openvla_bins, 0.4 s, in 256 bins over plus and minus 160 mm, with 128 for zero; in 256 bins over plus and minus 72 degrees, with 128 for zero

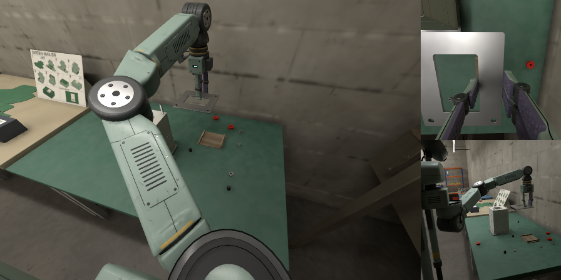R -40 -198 632, 0 69 73, 30 -69 66, 35. Base. Camera 571, 0 -70 -71

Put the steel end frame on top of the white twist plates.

63 127 96 129 128 129 0 128 128 128
